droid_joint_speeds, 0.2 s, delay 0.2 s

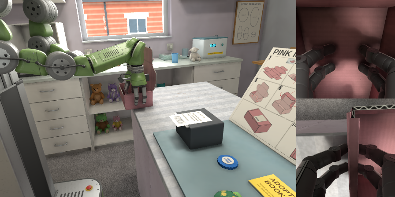R joints -22 -5 65 42 46 -128 -28, 504 -32 882, 1 0 -100, -10 100 0, 3, tips 18 -1 143, 18 18 143, -18 19 143, -18 0 143. L joints -13 -12 61 55 48 -131 -114, 492 102 868, 1 0 -100, 100 10 1, 36, tips 19 28 147, 18 -24 146, -18 -26 146, -18 31 147. Torso joints 735. Base. Camera 441 -850 1208, 12 93 -35, 99 -14 -5

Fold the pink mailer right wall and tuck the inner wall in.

[0.00, 0.00, 0.02, 0.00, 0.01, -0.02, 0.01, 1.00, 0.000, 0.000, 0.000, 0.000, 0.000, 0.000, 0.000, 0.000, 0.000, 0.000, 0.000, 0.000, 0.00, 0.00, 0.00, 0.00, 0.00, 0.00, 0.00, 0.63, 0.000, 0.000, 0.000, 0.000, -0.010, 0.000, 0.000, -0.008, 0.002, 0.000, -0.010, 0.000, -0.001, 0.000, 0.000, 0.00]
